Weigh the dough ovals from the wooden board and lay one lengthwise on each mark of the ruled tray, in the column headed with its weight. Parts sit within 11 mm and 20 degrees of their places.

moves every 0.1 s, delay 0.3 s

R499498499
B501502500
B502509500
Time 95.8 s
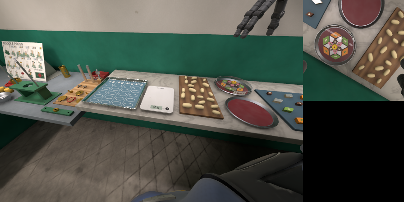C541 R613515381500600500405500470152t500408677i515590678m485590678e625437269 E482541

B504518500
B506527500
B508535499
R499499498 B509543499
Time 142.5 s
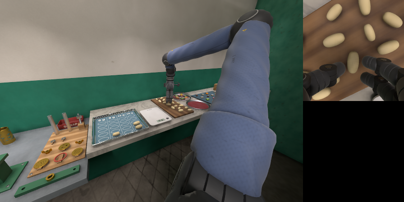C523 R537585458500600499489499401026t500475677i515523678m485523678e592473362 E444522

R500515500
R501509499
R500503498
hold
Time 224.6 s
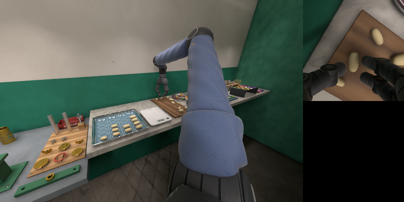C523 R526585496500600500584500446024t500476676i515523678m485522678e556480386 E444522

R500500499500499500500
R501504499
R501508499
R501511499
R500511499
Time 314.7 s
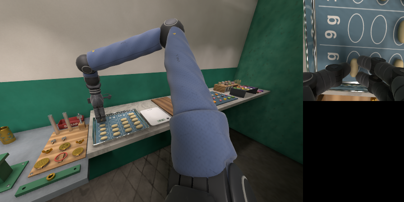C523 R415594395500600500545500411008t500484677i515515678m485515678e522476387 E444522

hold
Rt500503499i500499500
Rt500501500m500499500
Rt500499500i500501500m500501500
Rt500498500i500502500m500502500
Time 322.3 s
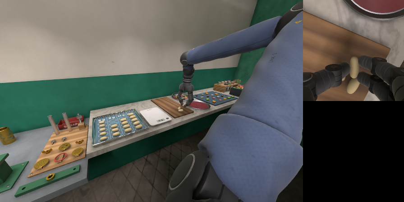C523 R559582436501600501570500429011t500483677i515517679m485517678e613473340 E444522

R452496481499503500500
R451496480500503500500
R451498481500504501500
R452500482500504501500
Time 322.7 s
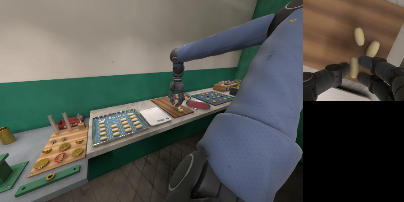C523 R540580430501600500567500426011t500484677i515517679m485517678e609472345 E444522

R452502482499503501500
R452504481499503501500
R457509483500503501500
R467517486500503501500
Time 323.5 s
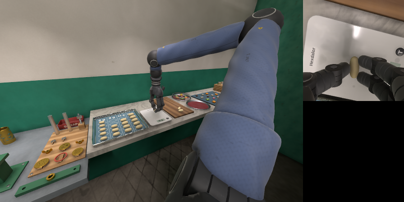C523 R505588417501600500560499420011t500484677i515517679m485517678e597475361 E444522

R500499499500500501500
hold
hold
Rt500502499i500498499m500498499
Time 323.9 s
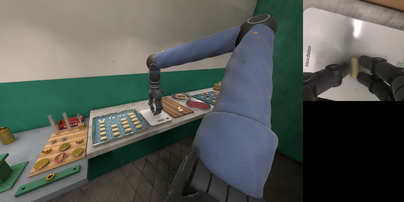C523 R505591417500600500560500420011t500484677i515517679m485517678e597477362 E444522

Rt500499500i500499500m500499500
Rt500498500i500502500m500502500
Rt500497500i500503500m500503500
Rt500497500i500505500m500505500
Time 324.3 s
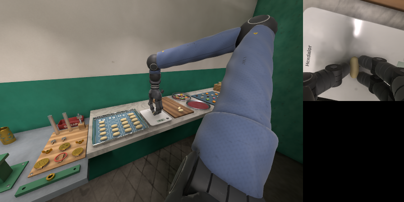C523 R505591417500600500560500420012t500483677i515517678m485517678e598478362 E444522

Rt500497500
Rt500497500m500502500
Ri500501500
hold
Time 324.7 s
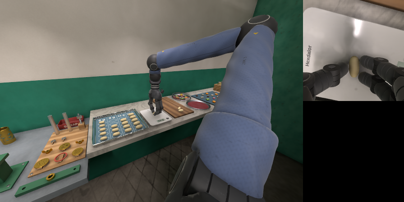C523 R505591417500600500560500420019t500479677i515521679m485521678e598478362 E444522

hold
Ri500499500
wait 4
R501498498
hold
hold
hold
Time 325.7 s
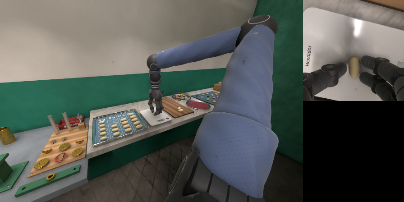C523 R505591417500600500560500420021t500477677i515521679m485521678e598478362 E444522

R500499499t500506500i500494500m500494500
hold
R500499499i500494500m500494500
Rt500501499i500498499m500497499
Rt500504498i500496498
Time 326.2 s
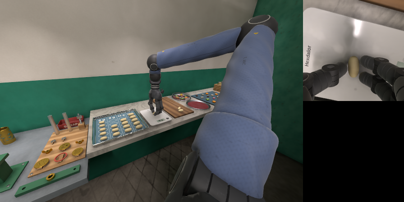C523 R505591417500600500560500420014t500481677i515518679m485518679e598478362 E444522

Rm500497498
R500493499m500498499
R498484498
R487478494500501500500t500504499
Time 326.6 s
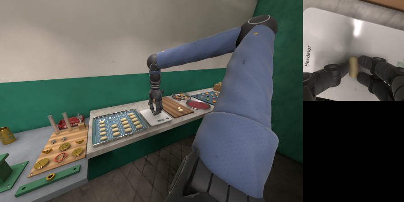C523 R505591417500600500560500420012t500482677i515516678m485516678e598478362 E444522

R470479488500503500500
R457485484500503500500
R451491482500503500500
R450494481500504500500
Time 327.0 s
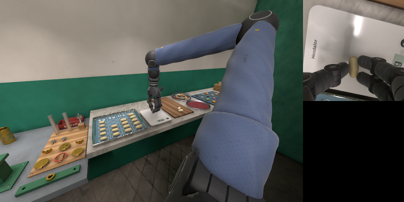C523 R496583414500600500558500418011t500482677i515516678m485516678e593474362 E444522

R450496481500504501500
R450498481500503501500
R450500481500503501500
R450501481500504501500
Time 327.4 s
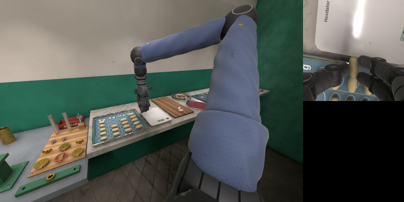C523 R477581408501600500554500416011t500482677i515516678m485516678e577468367 E444522

R450503481500504501500
R450505482500503501500e462508520
R451507482500503501500e463513523
R457512485499503502500e466514521
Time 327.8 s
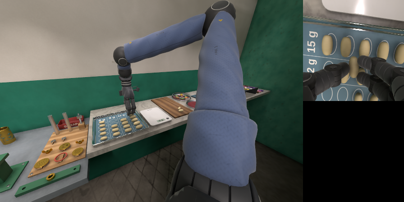C523 R456583400501600501550500413011t500482677i515516678m485516678e558464371 E444522

R466517487500503501500e472520524
R478520490500502501500e481522522
R490519495
R498512498
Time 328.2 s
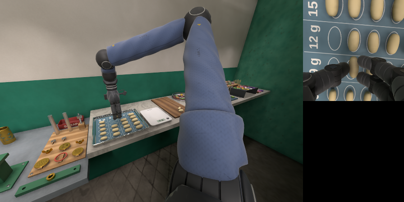C523 R438588394501600500546500411011t500482677i515516678m485516678e542469380 E444522

hold
hold
R500499499
hold
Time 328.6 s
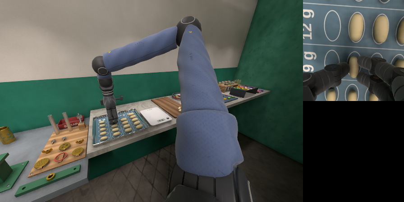C523 R435594393501600500545500411011t500482677i515516678m485516678e540472383 E444522

hold
Rt500503499i500498500
Rt500501500i500499500m500499500
Rt500499500i500501500m500501500
Rt500498500i500502500m500502500
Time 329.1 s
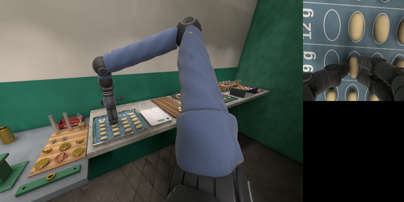C523 R435594393500600500545500411011t500482677i515516678m485516678e540472384 E444522

Rt500498500m500502500
Rm500502500
Ri500501500m500501500
hold
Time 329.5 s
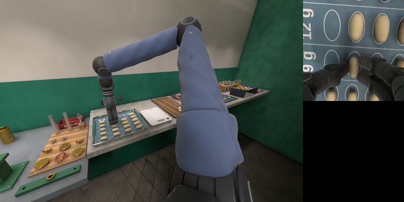C523 R435594393500600500545500411014t500481677i515517678m485518678e540472384 E444522

hold
R501488499t500493500i500507500m500507500
R504478500500498500500i500508500
R519474506500494500500
R535477512500490500500
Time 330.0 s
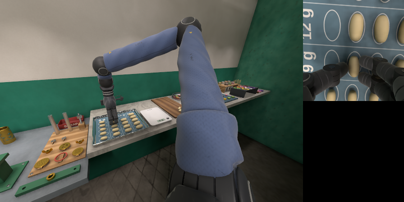C523 R435593393500600500545500411018t500479677i515519678m485520678e540472383 E444522

R545482516500488500500
R549487517500487500500
R549490518500487499500
R550492518500488499500e543514496
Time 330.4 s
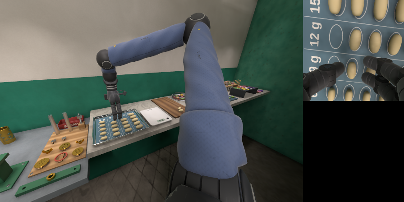C523 R445584397500600500554500416030t500473677i515526679m485526678e555471379 E444522

R549494517501488499500e541513494
R549496517501488499500e534498482
R548496518501488499500e525479467
R549495518501487499500e525481468
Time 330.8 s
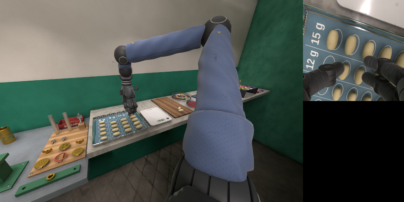C523 R466581405499600499569500427030t500473677i515526679m485526678e575476376 E444522

R551495517501487499500
R551498518500488499500
R551499519500488499500
R550498519501488499500
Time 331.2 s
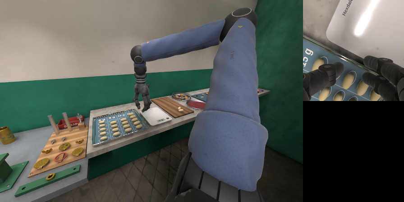C523 R487580413499600500581501442030t500473677i515526679m485526678e588471364 E444522

R549498517501487499500
R550499517501487499500
R550500518501488499500
R550501519500488499500
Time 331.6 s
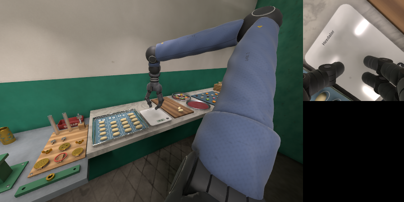C523 R508580421499600499590501457030t500473677i515526679m485526678e600473356 E444522

R550501519500487499500
R550502518501487499500
R549503517501488499500
R548505517501488499500
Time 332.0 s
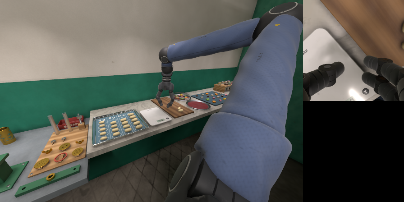C523 R533581430499600499597501478030t500473677i515526679m485526678e607473349 E444522

R539507515501490499500
R529508510501492499500
R515505505
R505501501
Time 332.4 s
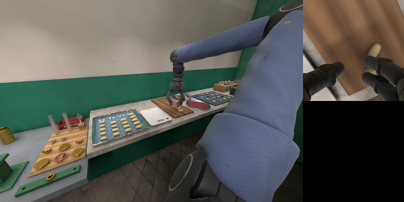C523 R552583437499600499600501495031t500473677i515526679m485526678e610473344 E444522

hold
hold
hold
hold
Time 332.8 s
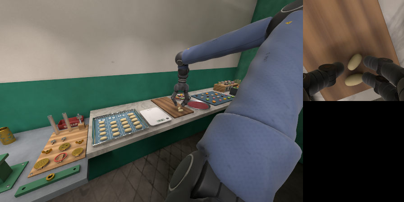C523 R556585439499600500600501499031t500473677i515526679m485526678e610473344 E444522

R500502498500501499500
R501507497501503499500
R501511498
R501512499
R501510499
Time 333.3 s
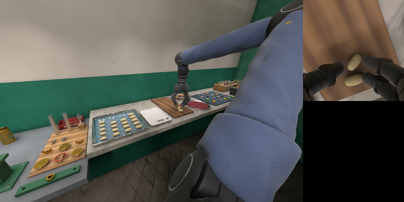C523 R556586439500600500600500497031t500473677i515526679m485526678e611474344 E444522

R500507499
R500502499500500500500
hold
hold
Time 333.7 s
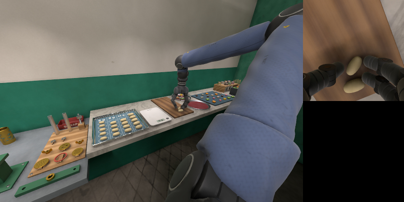C523 R557591439500600500600500496031t500473677i515526679m485526678e612476346 E444522

Rt500505500i500495500m500495500
Rt500506500i500494500
Rt500506500i500494500m500495500
Rt500506500i500494500m500495500
Rt500506500i500494500m500495500
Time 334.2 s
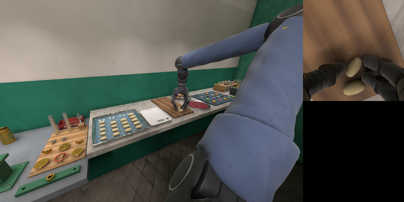C523 R557592439500600500600500496024t500476677i515523679m485523678e612476346 E444522

Rt500506500i500494500m500495500
Rt500501500i500498500m500494500
Rt500503498i500497498m500498499
R500497498t500505498i500496498m500497499
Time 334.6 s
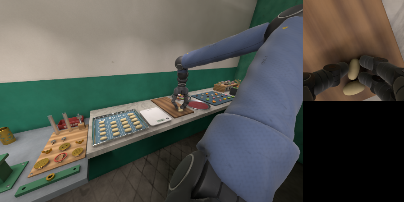C523 R557592439500600500600500496014t500482677i515518679m485518678e612476346 E444522

R498488498500501500500m500499499
R493478496500503500500t500506498i500496499m500497499
R477476489500508500500
R461479482500512500500
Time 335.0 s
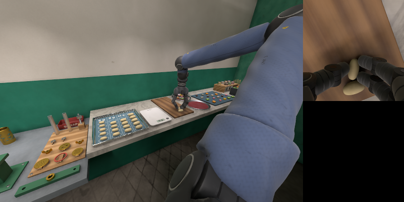C523 R557591438500600500600500496012t500483677i515517678m485517678e612475345 E444522

R452485478500514500500
R449490477500514501500
R448494477500514501500
R448497477499514501500e486503519
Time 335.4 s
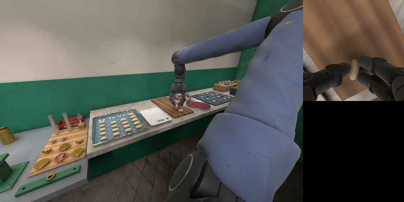C523 R545582434501600500598499482011t500484677i515517678m485517679e609473346 E444522

R448501477499514501500e476491513
R449504477500514501500e475491513
R456511479500513501500
R467519484499511501500
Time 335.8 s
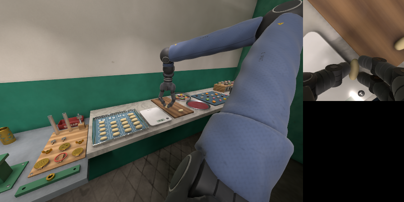C523 R520581423501600500592500460011t500484677i515517678m485517678e601471351 E444522

R482521492499507501500
R494516496
R500508498
hold
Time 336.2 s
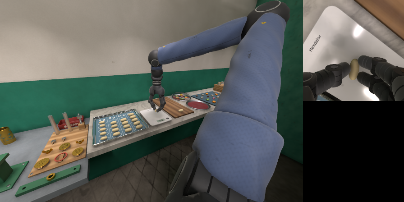C523 R506587417501600500584499447011t500484677i515517678m485517678e595472359 E444522

hold
Rt500503499i500497499
Rt500501500i500499500m500499500
Rt500499500i500501500m500501500
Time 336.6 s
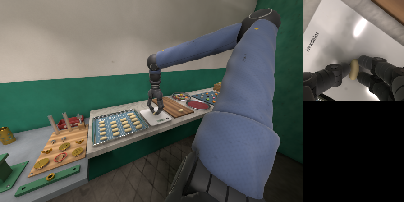C523 R505590417500600500584500446011t500484676i515517678m485517678e596474360 E444522

Rt500498500i500502500m500502500
Rt500497500i500504500m500504500
Rt500496500i500504500m500505500
Rt500496500m500503500
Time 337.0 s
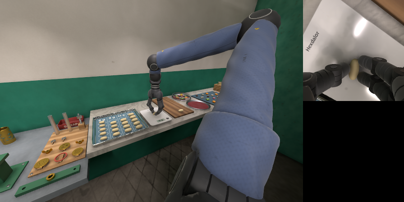C523 R505591417500600500584500446013t500482677i515518679m485518679e596474360 E444522

hold
hold
Rm500499500
hold
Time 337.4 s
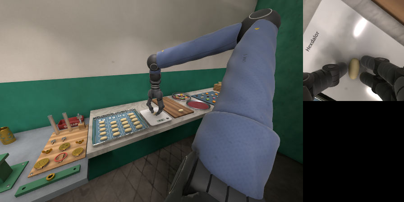C523 R505591417500600500584500446021t500478677i515522679m485522679e596474360 E444522

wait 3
R499499498t500506500i500493500m500494500
R499500497501500500500
R499500497i500493499m500494499
Rt500501499i500498499m500498499
Rt500504498i500496498m500497498
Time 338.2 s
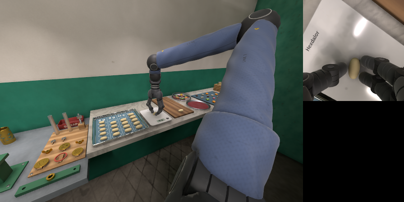C523 R505591417500600500584500446013t500481677i515517679m485517679e596474360 E444522

Rt500505498m500497499
Ri500497499
R500496498
R499488498
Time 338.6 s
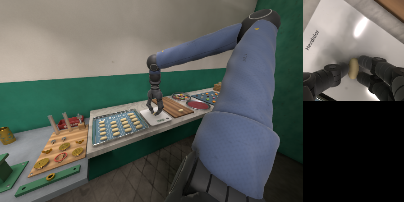C523 R505591416500600500584500446012t500482677i515516678m485516678e596474360 E444522

R494480498500502501500
R477478494500505501500
R459481491500508500500
R449488489500510499500
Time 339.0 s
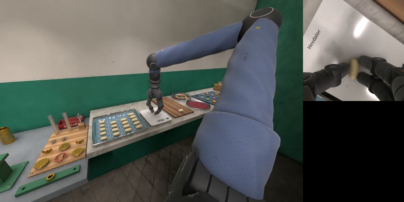C523 R503586416499600500583501444011t500483676i515516678m485516678e596473359 E444522

R447493489500511500500
R447495489500511501500
R448497488500510501500
R448499488500510501500
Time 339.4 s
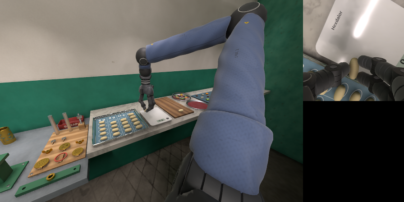C523 R484582413501600501575500434011t500483676i515516678m485516678e581468365 E444522

R447500488500510501500
R448502489500510501500e460504518
R448503489500510502500e463512523
R449506490500510502500e461511520
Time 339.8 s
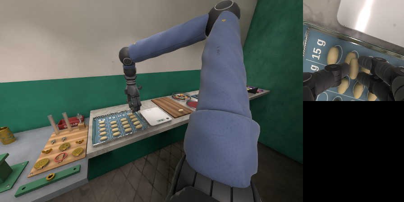C523 R461582408501600500564499423011t500483676i515516678m485516678e561464371 E444522

R450509489500510501500e457507515
R457514490500509501500e464517521
R467519492501508501500e474523524
R483520496e486520519
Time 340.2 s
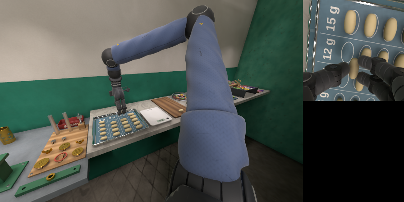C523 R439585404501600500552500415011t500483676i515516678m485516678e542466377 E444522

R495516498500502501500e496513511
R500508499
R501502499500500501500
hold
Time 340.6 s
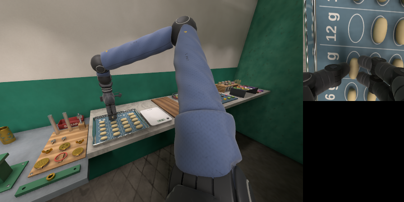C523 R431593402501600501545500411011t500483676i515516678m485516678e535473384 E444522

R500498499
Rt500503499i500498499
Rt500501500i500499500m500499500
Rt500499500i500501500m500501500
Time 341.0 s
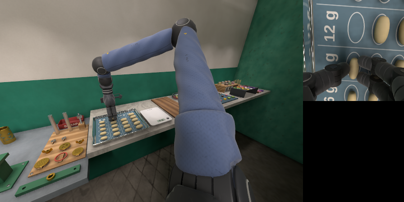C523 R430594402500600500545500411011t500483676i515516678m485516678e535473385 E444522

Rt500498500i500502500m500502500
Rt500498500i500502500m500502500
hold
Ri500501500m500501500
hold
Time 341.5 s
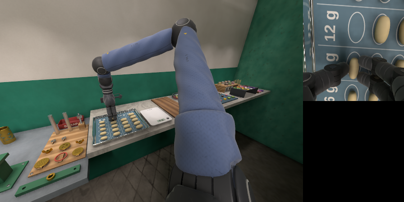C523 R430594402500600500545500411014t500481677i515518678m485518678e535473385 E444522

hold
R501488499t500496500i500504500m500504500
R504478499
R519474502t500496500
R537477506
